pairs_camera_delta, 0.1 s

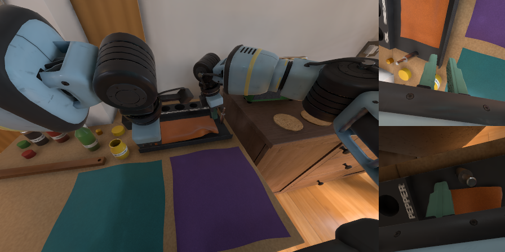R 108 -44 546, 25 67 70, 21 67 -72, 0. L -96 23 351, -8 43 90, 18 89 -41, 18. Base. Head -11 43. Camera 366, 0 -73 -68

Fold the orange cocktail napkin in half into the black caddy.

R: position x=+1 y=+1 z=+1 | L: position x=+0 y=+0 z=+0
